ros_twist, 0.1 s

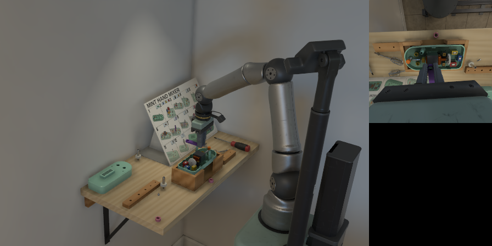R 470 -130 149, 1 0 -100, -5 100 0, 15. Base. Camera -376 1331 1080, 48 -75 -44, -83 -55 4

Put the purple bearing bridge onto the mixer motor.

twist: {linear: {x: -0.074, y: -0.055, z: -0.043}, angular: {x: -0.02, y: 0.05, z: -0.09}}
gripper: {position: 0.000}
cmd_vel: {linear: {x: 0.000, y: 0.000}, angular: {z: 0.00}}
